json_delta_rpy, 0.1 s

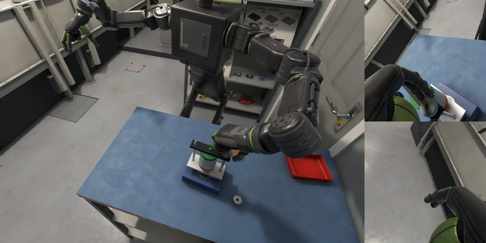R 438 -375 271, -1 0 -100, 92 -39 -1, 96, tips 15 -12 123, 24 105 124, 6 106 125, -10 40 66, -21 39 60. L 514 383 202, 0 0 -100, 23 97 0, 37, tips 15 -20 124, 24 -72 125, 7 -73 125, -10 -40 66, -21 -39 60. Base. Camera 829 422 639, -57 -37 -74, -57 82 2

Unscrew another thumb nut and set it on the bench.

{"right": {"position": {"x": 0.1, "y": -0.3, "z": -0.1}}, "left": {"position": {"x": 0.6, "y": -0.2, "z": 0.0}, "grip": 0.28}}
